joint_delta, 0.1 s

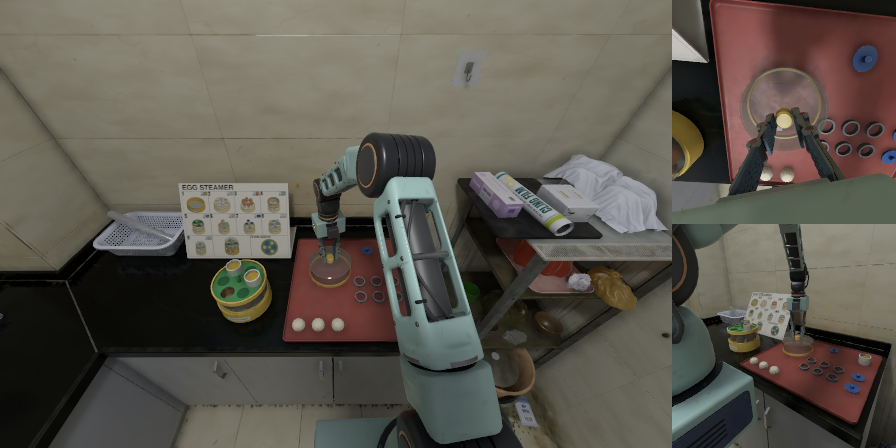R joints -6 52 12 81 -13 49 4, 593 142 103, -1 -1 -100, 32 -95 0, 29. Torso joints 383. Base. Camera 4 134 763, 75 -2 -66, -2 -100 0

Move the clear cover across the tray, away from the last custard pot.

R499512499502499485501471 B500500500
